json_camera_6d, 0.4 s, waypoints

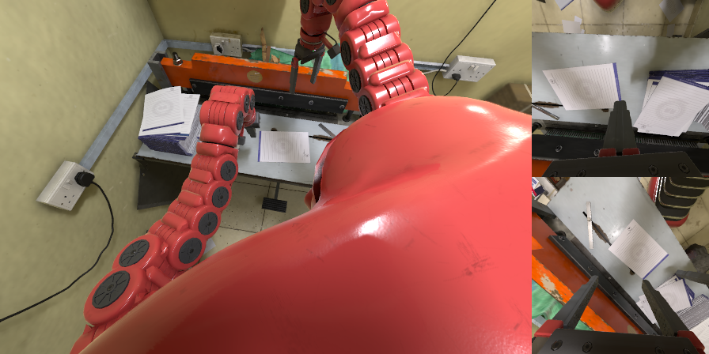R 126 -313 677, 0 44 90, -83 51 -25, 80. L -48 -161 753, 11 17 98, -99 -2 11, 0. Camera 734, 0 -43 -90
{"right": {"position": [0.126, -0.313, 0.677], "rotation": [0.564, 0.743, -0.359, -0.826, 0.508, -0.246], "gripper": 0.080}, "left": {"position": [-0.048, -0.161, 0.753], "rotation": [-0.039, 0.985, -0.171, -0.994, -0.020, 0.112], "gripper": 0.000}}

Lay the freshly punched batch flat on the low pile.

{"right": {"position": [0.126, -0.313, 0.677], "rotation": [0.564, 0.744, -0.359, -0.826, 0.508, -0.245], "gripper": 0.080}, "left": {"position": [0.085, -0.160, 0.826], "rotation": [-0.322, 0.946, -0.035, -0.937, -0.314, 0.154], "gripper": 0.000}}
